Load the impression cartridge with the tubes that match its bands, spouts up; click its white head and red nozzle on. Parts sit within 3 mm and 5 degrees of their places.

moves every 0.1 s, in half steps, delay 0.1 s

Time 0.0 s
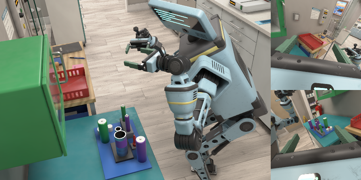C535 R486694623481507402402507520110e542751685 L486641512418506556556496583110e539710456

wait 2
R502498496502500499500
R504496489506498498500
R505492481508496497500e484480512
R506492475512496496500e481472517
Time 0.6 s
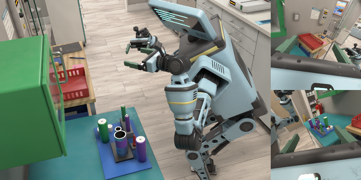C535 R487693621482510402402507519110e541750685 L486641512418506556556496583110e539710456

R510492470515496493500e476464521
R513492467519498493500e472458522
R514494466521500491500e470450526
R516498465525500490500e469442529
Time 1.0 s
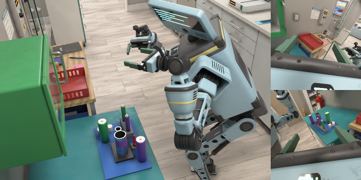C535 R489692614485523404402510518110e536743689 L486641512418506556556496583110e539710456

R514504466529502488500e470434530
R512508470529506488500e472428532
R510512477530512487500e476422534
R507518487533516487500e480416536
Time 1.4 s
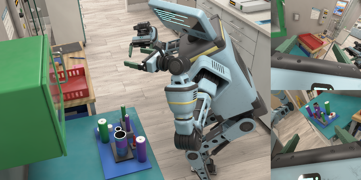C535 R492693607485544411404514524110e529729696 L486641512418506556556496583110e539710456

R503522498533520487500e487412535
R498526507531524488500e494412535
R494524515530528490500e499410534
R490524526528530491500e506414534
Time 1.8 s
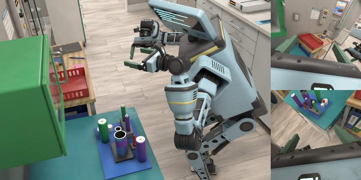C535 R492697607477565428411515542110e526711703 L486641512418506556556496583110e539710456

R487522535525534490500e513416533
R484520545522538493500e518418527
R482518552519540495500e524426527
R482512555518538497500e526428523
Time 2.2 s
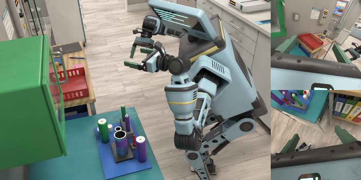C535 R489702615464578449426510567110e529693710 L486641512418506556556496583110e539710456

R483510556515536496500e527434522
R483504556512536499500e530444522
R486504554507534499500e530454520
R489500551506530501500e529458515
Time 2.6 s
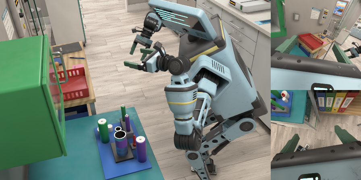C535 R485704627454583468447503585110e535679715 L486641512418506556556496583110e539711456

R491498545506526501500e525464513
R494498538503522500500e522470508
R495498529501518502500e518478507
R496498521501512502500e512488506
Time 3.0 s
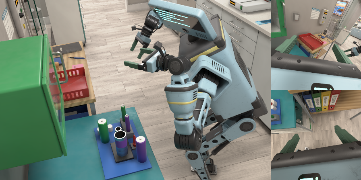C535 R484704637449584480464501593110e541671718 L486641512418506556556496583110e539710456

R497498512500508500500e507492502
hold
hold
hold
B500501502
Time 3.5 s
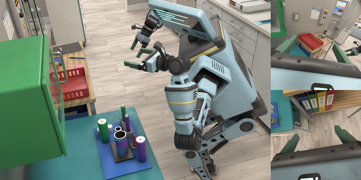C535 R483704639448584483469500595110e542669719 L486641512418506556556496583110e539710456

B501503510
B503506522
B505510534
B507514545
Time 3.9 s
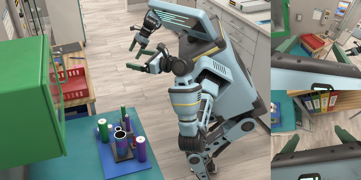C535 R480703632449583480464500593110e538669716 L489641506415506553553496585110e543710453

B508517556
B508519564
B508520569
B509522574
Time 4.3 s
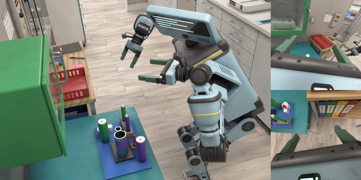C535 R470704604453584472449500586110e514669698 L500641481407506537537496593110e561710439

B510523577
B510523578
B510523576
B509522573
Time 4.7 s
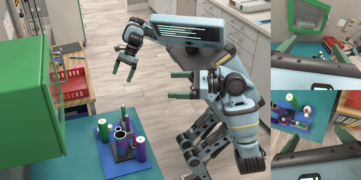C535 R465704564461584462430500572110e487669666 L522641451401506515515496599110e591710425

B508520567
B507517559
B507515550
B506512540
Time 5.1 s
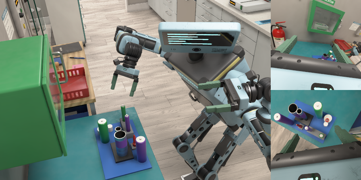C535 R468704531469584455418500557110e469669634 L546641431400506496496496600110e620710419

B504508529
B502505517
hold
R500500503
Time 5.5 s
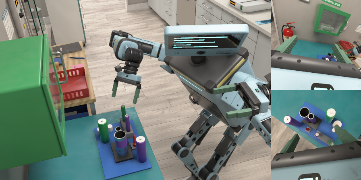C535 R471704518472584453414500551110e463669618 L557641425401506488488496599110e633710418

hold
hold
hold
R502518496500500500460
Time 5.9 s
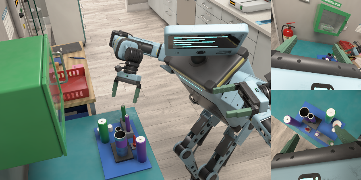C535 R471704519472584453414500551110e463669618 L556641425401506488488496599110e633710418

R503540490500498500460
R503558488501498502460
R504568489501498502460
R504572492500498500473
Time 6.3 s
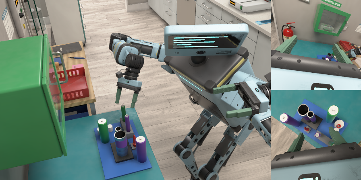C535 R471713517472584453413499550070e462673616 L556641425401506488488496599110e633710417

R502572496e493532498
R500562500e496526498
R500548500e496524498
R500530500e497514502
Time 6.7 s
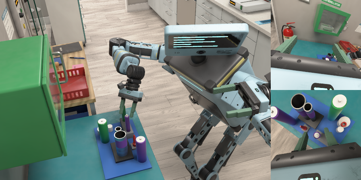C535 R472727516473584452413500549050e460679615 L556641425401506488488496599110e633710418

R500512500
hold
hold
R500500500500500500467
hold
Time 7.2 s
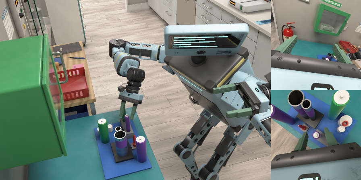C535 R472730516473583452413500550050e460681615 L556641425401506488488496599110e633710418

hold
hold
hold
hold
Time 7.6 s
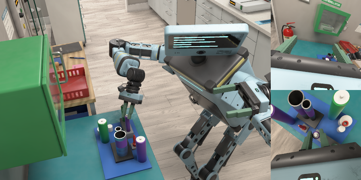C535 R472730516473583452413500549022e460681615 L556641425401506488488496599110e633710417

R500490500
R501472502
R500444500
R500418500
R495402491500502500500e510446490
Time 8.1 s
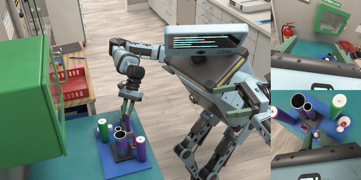C535 R472724516473583452413500550022e460679615 L556641425401506488488496599110e633710417

R490396477500504500500
R481402456500510500500
R473418435500514500500
R466432423498516501500
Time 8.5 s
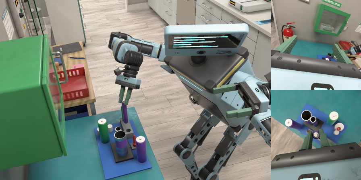C535 R470702511471584454415500553022e462668610 L556641425401506488488496599110e633710417

R467446422498518501500
R472468438500516503500e515472435
R482500461
R491516482498504501500
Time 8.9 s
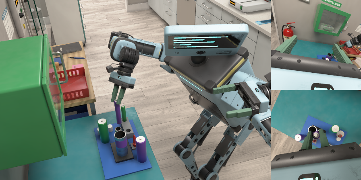C535 R463691495466584458422499563022e465660593 L556641425401506488488496599110e633710417

R496514495
hold
hold
hold
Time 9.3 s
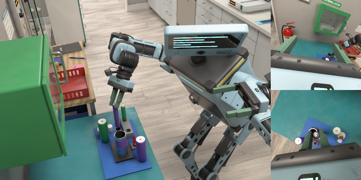C535 R462693493464583458423499564022e465661591 L556641425401506488488496599110e633710417

R501508502
R501514502
R500516500
R500516500
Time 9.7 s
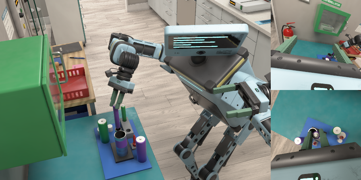C535 R462695493464583458423499564022e465662591 L556641425401506488488496599110e633710417

R500518500
R500522500
R500536500
R500554500
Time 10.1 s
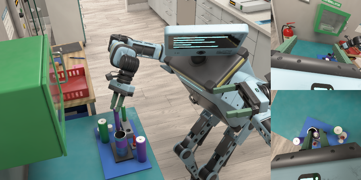C535 R462700493464583458423499564022e464664591 L556641425401506488488496599110e633710417

R500568500
R500572500
R498574501500500497500e491532502
R498572501e493530501
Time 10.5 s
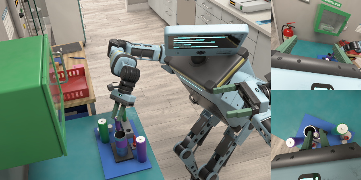C535 R462715493465583458423500564022e462671591 L556641425401506488488496599110e633710417

R500560500e494526499
R500542500
R500522500
R500508500500500500510
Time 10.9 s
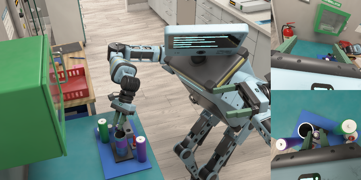C535 R462726493465584458423500564022e460676591 L556641425401506488488496599110e633710418

hold
hold
hold
hold
hold
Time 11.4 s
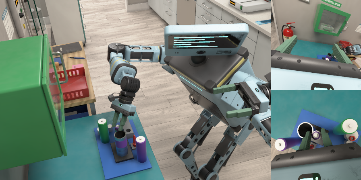C535 R462726493465584458423500564032e460677591 L556641425401506488488496599110e633710417

hold
hold
R500484500
R503466500
R506442498500498500500
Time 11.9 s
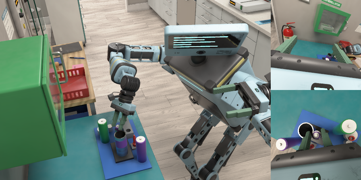C535 R462724493465584458423500564032e460676591 L556641425401506488488496599110e633710417

R514432489500494500540
R541450468498484501540e512468476
R569478449497474502534
R583498438495470504500
